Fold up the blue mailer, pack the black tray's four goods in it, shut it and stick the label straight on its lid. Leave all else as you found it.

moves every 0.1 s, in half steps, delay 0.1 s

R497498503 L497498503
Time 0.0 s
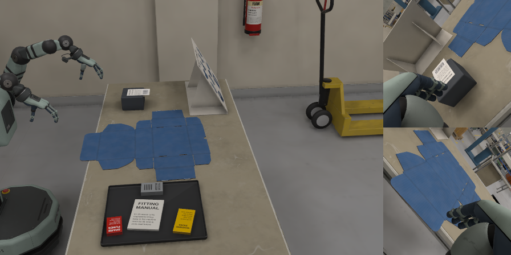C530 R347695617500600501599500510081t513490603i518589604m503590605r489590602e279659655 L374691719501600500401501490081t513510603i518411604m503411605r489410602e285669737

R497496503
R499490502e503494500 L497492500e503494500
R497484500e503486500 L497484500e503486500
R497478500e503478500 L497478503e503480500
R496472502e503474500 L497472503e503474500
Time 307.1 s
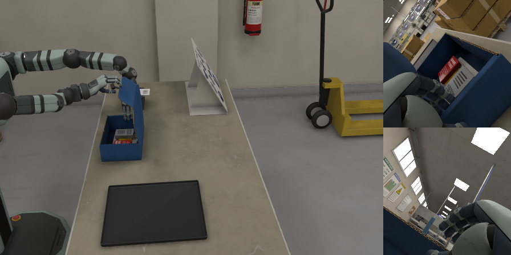C530 R421663627573552545557418504030t513518604i518560606m504561606r490561602e343640542 L424717667501599483494517598030t512482604i518440605m503439605r489440602e358660705

R474524437477490515500 L473442514496478499500e476496599
R478524448483490512500 L468464520495472496500e465530619
R482522459484492510500 L469478529495470496500
R485520459482492509500 L469482529495468496500
R482524446481490510500 L462484528493460496500
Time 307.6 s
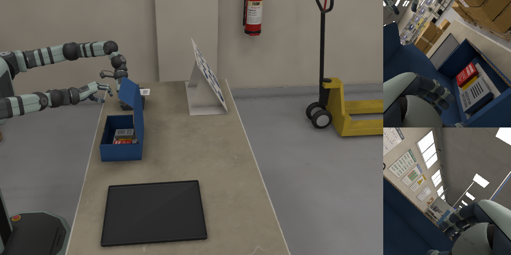C530 R414668613562567540565427522030t513518604i518560606m504561606r490561602e329641529 L418703671507598481473521594030t512482604i518440605m503439605r489440602e350662730

R477532434479488513500 L453482532491452495500
R475538430476488517500 L448480535491446492500
R477544434475488518500e465526479 L447480536491444492500e431526565
R483552445478488521500 L447484536491446495500
R491560451480490525500 L452486536490448497500
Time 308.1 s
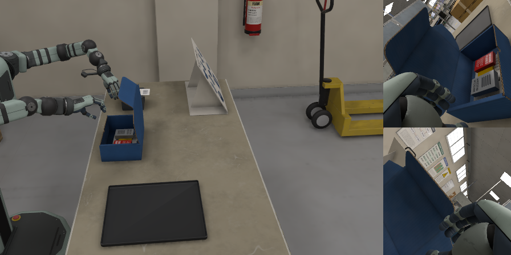C530 R408679596548582531570443543030t513518604i518560606m504561606r490561602e317648521 L406698680522595480435530570030t512482604i518440605m503439605r489440602e332671752

R494566457480490525500 L471490523493466496500
R493566461482490524500 L489496507
R495542475489494517500
L498498499
R497498500 L496498499500500500500
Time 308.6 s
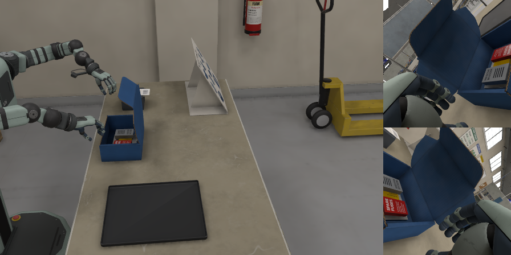C530 R405695585527594521575466557030t513518604i518560606m504561606r490561602e317648521 L400696685529594481421534550030t512482604i518440605m503439605r489440602e324671758

hold
hold
hold
hold
L500500500
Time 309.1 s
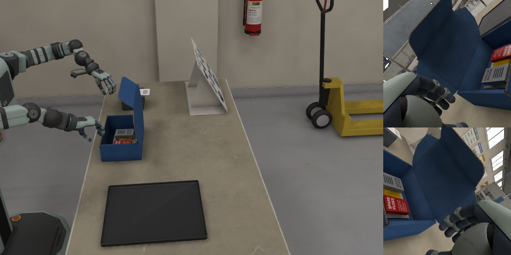C530 R405695585527594521575466557030t513518604i518560606m504561606r490561602e317648522 L400696685529594481421534550030t512482604i518440605m503439605r489440602e324671758

L502500501
hold
hold
R529496496520508511500 L528494507480492512500
R562492491539516525500 L558490514461482522500
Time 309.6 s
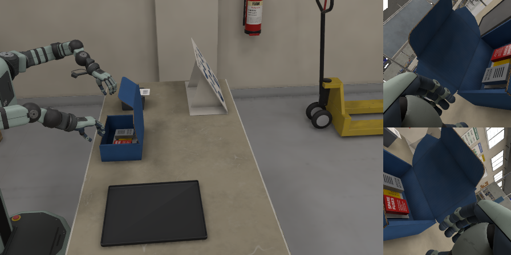C530 R405695585527594521575466557030t513518604i518560606m504561606r490561602e317648522 L401696685529594481421534550030t512482604i518440605m503439605r489440602e324671758

R574492489546518530500 L572490520453480526500e522520482
R574492489546518530500 L570490519451480525500
R571490489546518530500 L566488518451478525500
R567490488545518527500 L563486518453478523500e529502477
R567490488545520527500 L564488519454480524500e533498473
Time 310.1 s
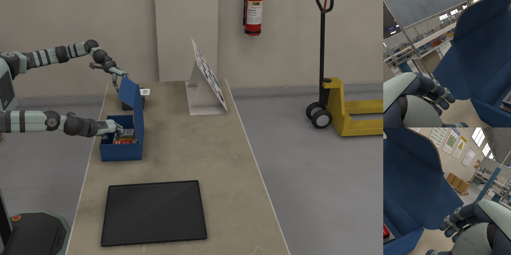C530 R424693582509583554591471530030t513518604i518560606m504561606r490561602e331647529 L419693689514583446407529520030t512482604i518440605m503439605r489440602e330675753

R567492491546518530500 L564490516454480524500
R566494502544518528500 L563490505455480523500
R557496513538516523500 L558494493459482521500
R530496530523510513500 L534494474474488512500
R506496543509506505500 L512494458
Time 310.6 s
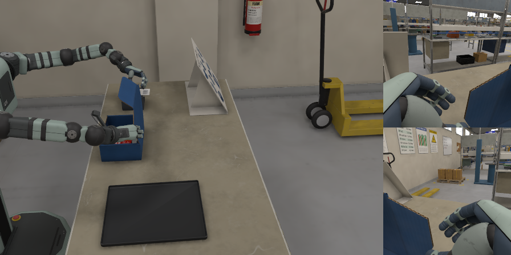C530 R442690582502556583599488506030t513518604i518560606m504561606r490561602e345656539 L436690690511556418401510494030t512482604i518440605m503439605r489440602e339675744

R495494550503502500500 L499496450
R493496546 L498498455
R497500529 L500500472
R498500512
hold
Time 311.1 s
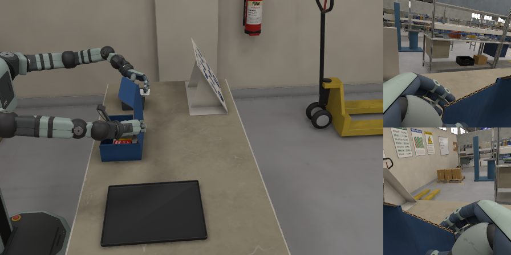C530 R443690593502553585599490504030t513518604i518560606m504561606r490561602e347656541 L439689679511553416401508492030t512482604i518440605m503439605r489440602e343676740

hold
hold
hold
hold
R496498499 L496498502
hold
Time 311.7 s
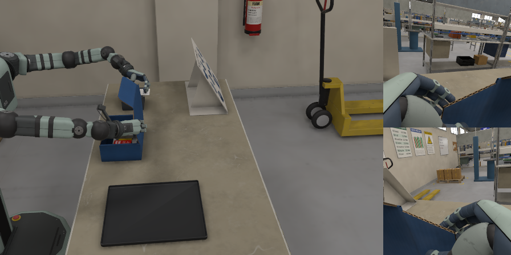C530 R443690593502553585599490504030t513518604i518560606m504561606r490561602e347656541 L439689679511553416401508492030t512482604i518440605m503439605r489440602e343676740

hold
hold
hold
Rt500503500i500495500m500496500r500496500 Lt500497500i500503500m500503500r501504500
Rt500505500i500494500m500494500r500495500 Lt500495500i500505500m500505500r501506500
Ri500494500m500494500r500494500 Li500505500m500505500r500506500
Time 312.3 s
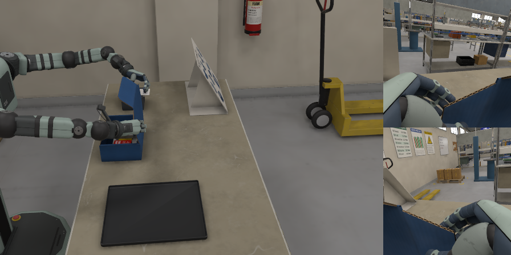C530 R443690593502553585599490504027t513519604i518558606m504559606r490559602e347656541 L439689679511553416401508492027t512481604i518441605m503440605r489441603e343676740

Rt500504500i500494499m500494499r500494500 Lt500496500i500505500m500505500r500506500
Rt500504500i500494500m500494500r500494500 Lt500496500i500505500m500505500r500506500
Rt500504500i500494500m500494500r500494500 Li500505500m500505500r500506500
Rt500504500i500495500m500495500r500494500 Lt500496500i500505500m500505500r500506500
Rt500504500i500494500m500494500r500494500 Lt500496500i500505500m500505500r500506500
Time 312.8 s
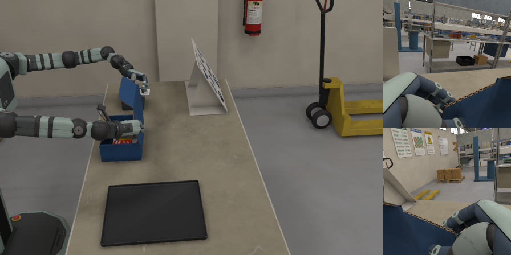C530 R443690593502553585599490504011t513525604i518549606m504549606r490550603e347656541 L439689679511553416401508492013t513475604i518449605m503448605r490451603e343676740

Rt500505500i500494500m500494500r500494500 Lt500496500i500506500m500505500r500506499
Rt500505500m500495500r500495500 Lt500496500i500506500m500505500
Rt500505500 Lt500496500i500505500m500505500
Rt500501499i500497499r500497499 Lt500496499i500503499m500501499r500503500
Rt501511496i499492497m500496498r500497499 Lt501486495i499508496m500503498r500502499
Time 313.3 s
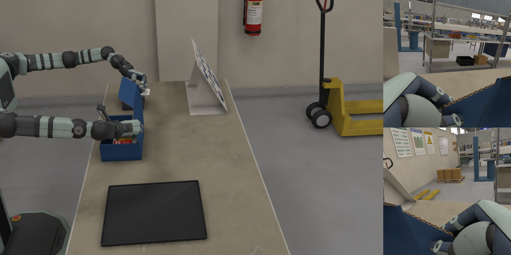C530 R443690593502553585599490504001t513530605i518543606m504543606r489543603e347656541 L439689679511553416401508492002t513470605i518457606m503456605r489457602e343676740

Rt502521491i498487494m500493496r501496498 Lt503477489i499512493m500505496r501504498
Rt503528486i498484492m500492495r501496498 Lt503475488i499513493m500506497r501505498
Rt503527487 L497498500t503475488i497514493m501506497r501505498
hold
Ri498484492
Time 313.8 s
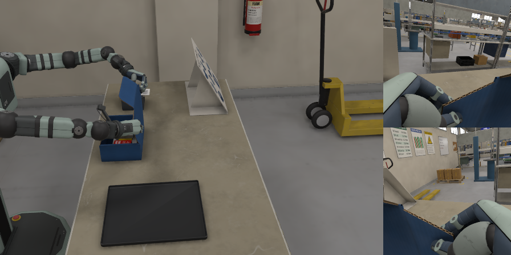C530 R443690593502553585599490504000t513532604i518542605m502542605r490541602e347656541 L439689679511553416401508492000t512468604i517458605m504457604r489457602e343676740

hold
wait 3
R494498501500508503500 L494498501499490502500
R489498501501524506500 L488498498499476504500
R485498503501536506500 L483498496498466506500
R483498504502538507500 L484498494498462506500
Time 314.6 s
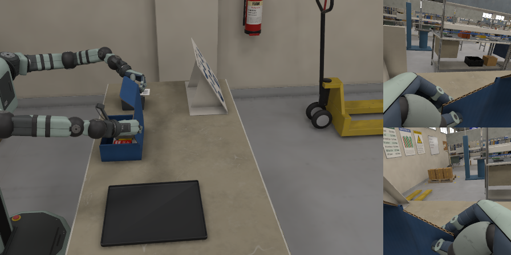C530 R442690593511552584599493492000t513532604i517541605m502542605r490542602e345655538 L438689679520553418402506480000t512468604i518458605m504457604r489457602e341678742

R485498506501536508500e487500487 L485498493498462506500r501506497
R486498507501538508500m502491495e491496492 L486498491498462506500
R485496511501538508500 L486498489498462509500
R484496516498536512500 L487496481500464510500
R485494521497536513500 L488494477500464513500
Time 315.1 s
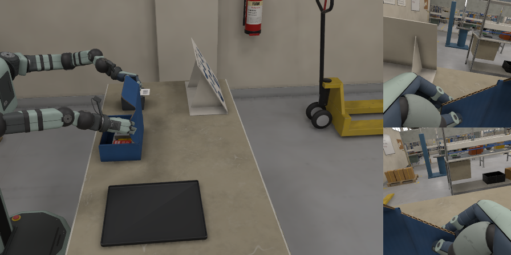C530 R440690594536554576590500457000t512532604i517541605m501542605r489543603e339653534 L435689678545554429416499446000t512468604i518459605m504457604r489456603e340679743

R485494524498536512500 L489494475500464513500
R489492530499534514500 L491492470501466514500
R494490539496532517500 L499490460503468518500e556446414
R500490547495530519500 L507490454503470521500e554428400
R504490552495526519500 L508492450503472521500e542422392
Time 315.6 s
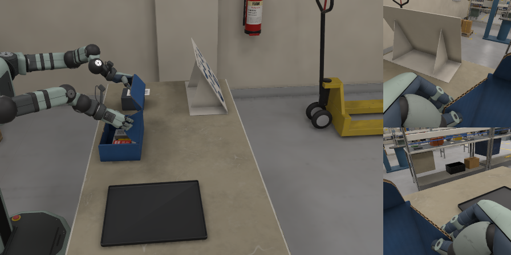C530 R438688600551562560571510430000t513532604i517543606m502541605r490539601e346644543 L435688672557562446438490422000t513468604i518457605m504458604r490460601e351672728

R504492558496520515500 L509494448503478515500e530426400
R503496565498512509500t501525488i499480491 L509498448502486510500r500500501e517444416
R496502551503498500500 L499500463498500499500e503472471
R479506522507480488500 L479504491496520486500e489496551
R470510499511466480500 L469510516494532479500i499523490m500511495r500501500e475506603
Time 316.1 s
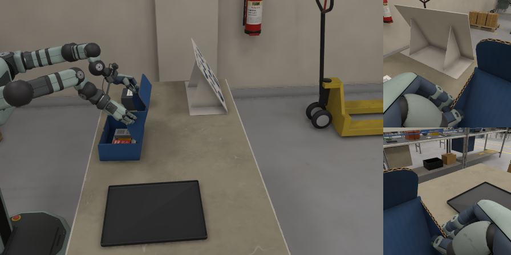C530 R439687605556567548558510419000t517535603i516550607m500546606r490539601e354638560 L437687664561567458451490413002t517466603i517450607m504453606r490462601e357656709

R472512490509462479500 L468514523494536479500e460514615
R479514485508462481500t499522489m503489495 L474514525495536481500t500479489i499523490r501502499
R486514483508460481500 L480516528495538481500
R490510487506468484500t500523488m503492496 L485512521497530485500
R495506496 Lt501478489i499520491m500507496
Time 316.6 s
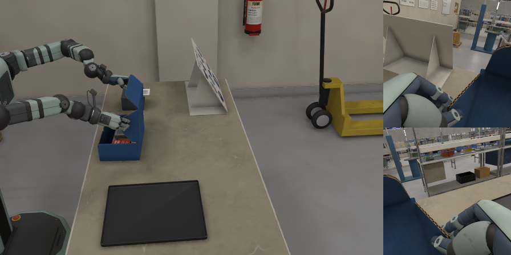C530 R434689599551554567580499440000t517535603i517546607m501543606r490539601e341648537 L430689672559553439428500431000t516466603i517454606m504456605r490461601e346660737

Ri499480491r500498499
L497502500500504500500
R498502509502496501500
hold
Rt501524487i499481492
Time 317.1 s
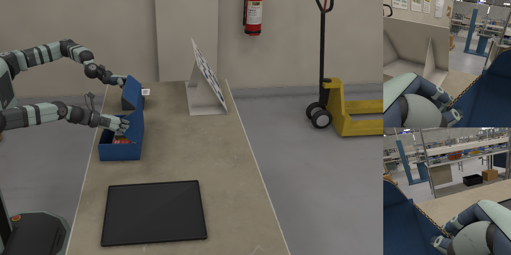C530 R434690598550552569582498443000t517534603i517546607m503543606r490539601e339650534 L430689672558552437425502434000t516466603i518454606m503457604r490461601e343661741

R499498502500500500500
hold
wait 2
R497498500500500500500
hold
hold
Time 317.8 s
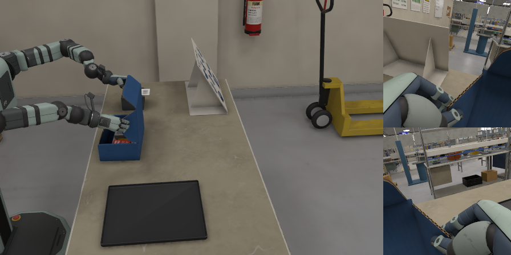C530 R434689598550552569582497443000t517535603i517546607m503543606r490539601e339650534 L430689672557552437425502434000t516466603i518454606m503457604r490461601e343661741

Rt502524487r501496498
Rt501518492i499487495m501495497r501497499 Lt501484493i499513495m501504499
Rt500505498i500496499m500498499r500499500 Lt500495499i500504499m500501500r500501500
Rt500499500i500501500m500501500r500501500 Lt500501500i499500500m500499500r500499500
Li499500500
Ri500501500m500501500r500502500 Lt500500499i499500499m500499499r500499500
Rt500500499i500502500m500501500 Lt500500499i500499500m500498500r500498500
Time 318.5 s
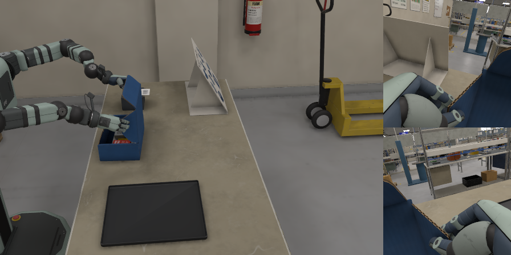C530 R433689598550552569582497443001t517532604i517546607m503544606r490540601e338650534 L430689672557552437425502434001t516468604i518452607m503456604r490460602e343661741

Rt500498499i500506500m500504500r500504500 Lt500503500i500497499m500496500r500496500
Rt498493500i500511499m500509500r500510500 Lt498508501i500491499m500492501r500490500
Rt497487500i500515497m500511499r500514501 Lt497512501i500487498m500489501r500487501
Rt497487501i500514497m500511500r500510500 Lt497513501i500485498m500488501r500485501
Rt497488501m500511500r500512501 L497498500t498513500i500490499m500488500r499485500
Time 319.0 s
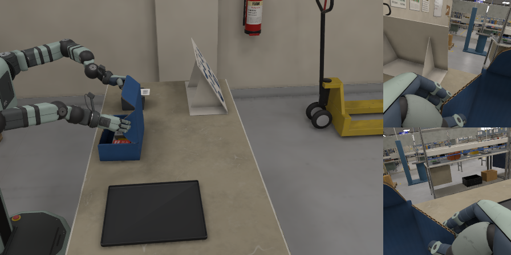C530 R434689598550552569582497443016t516525604i517554606m503552606r490550602e338650534 L430689672557552436425502434016t515475604i518444605m503448605r490451602e343661741

Rt498489501i501508501m500511500r500513500 Lt499512500i500492500m500488500
Rt499489500i501508501m500511500r500514500 Lt499512500i500492501m500488500r499486500
Rt500488500i500509501m500511500r500513500 Lt499511500i500492501m500489500r500487500
Rt500491500i500508500m500508500r500510500 Lt500507500
Rt500496500 Lt500503500i500497500
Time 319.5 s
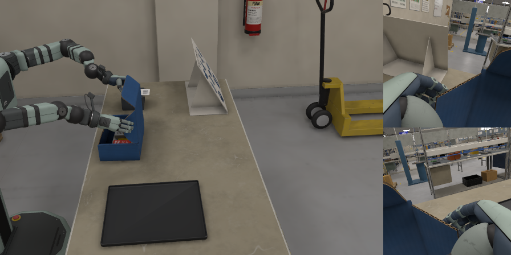C530 R434689598550552569582497443050t513507605i518570606m503570606r490569602e338650534 L430689672557552436425502434052t513493604i518428605m503429605r489429602e343661741

Ri500502500r500502500
Rt500501500
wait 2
R494498498500496500500 L493498505500502500500
R476500485502488501500 L473498520500510500500
R460500473499480502500 L456498531503518500500
